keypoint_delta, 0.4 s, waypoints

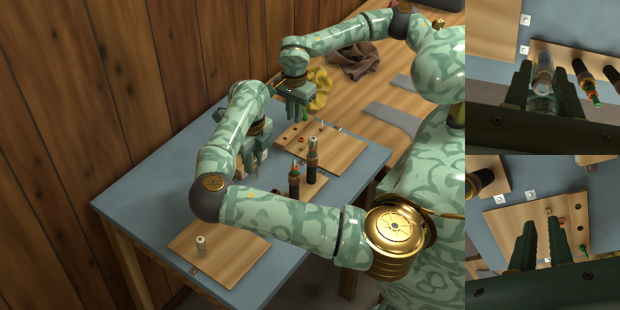R 102 933 1118, 0 100 -1, -77 1 64, 15. L -18 903 906, 0 100 0, 65 0 76, 26. Base. Camera 1097, -5 69 72, 100 8 0

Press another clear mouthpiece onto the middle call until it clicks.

R537552629499500499499500499 L602456542482500481516500520 B500500500
